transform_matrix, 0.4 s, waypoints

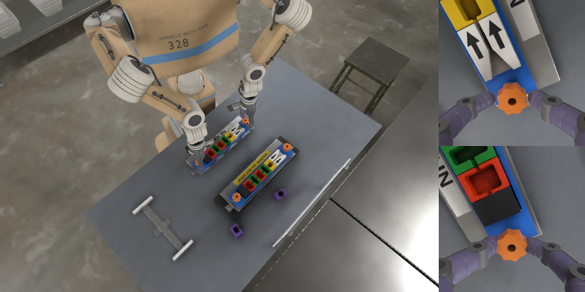R 404 -163 56, 0 0 -100, 98 -19 0, 21, tips 0 -19 145, 0 18 146. L 330 102 56, 0 0 -100, -99 12 0, 32, tips 0 25 146, 0 -25 146. Base. Camera 862 -329 1062, -42 24 -88, 49 87 0
right matrix: 0.188 0.982 0.000 0.404 0.982 -0.188 -0.004 -0.163 -0.004 0.001 -1.000 0.056; gripper: 0.021; thumb: 0.000 -0.019 0.145; index: 0.000 0.018 0.146
left matrix: -0.117 -0.993 -0.003 0.330 -0.993 0.117 0.003 0.102 -0.003 0.003 -1.000 0.056; gripper: 0.032; thumb: 0.000 0.025 0.146; index: 0.000 -0.025 0.146
base: 0.000 0.000 0.000

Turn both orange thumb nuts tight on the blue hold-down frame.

right matrix: 0.187 0.982 0.000 0.405 0.982 -0.187 -0.005 -0.163 -0.005 0.001 -1.000 0.056; gripper: 0.006; thumb: 0.000 0.013 0.129; index: 0.000 -0.025 0.118
left matrix: -0.116 -0.993 -0.003 0.330 -0.993 0.116 0.004 0.103 -0.003 0.003 -1.000 0.056; gripper: 0.034; thumb: 0.000 0.026 0.146
